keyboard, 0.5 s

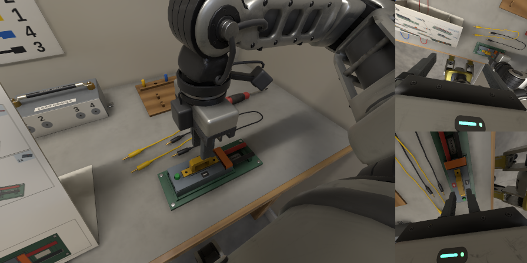R 8 256 199, 0 100 0, 45 0 -89, 25. L -209 -21 140, 0 100 0, 86 0 51, 110. Base. Head -30 47. Camera 373, 0 73 68, 100 0 0

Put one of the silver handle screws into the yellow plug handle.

B -9 0 -0.2
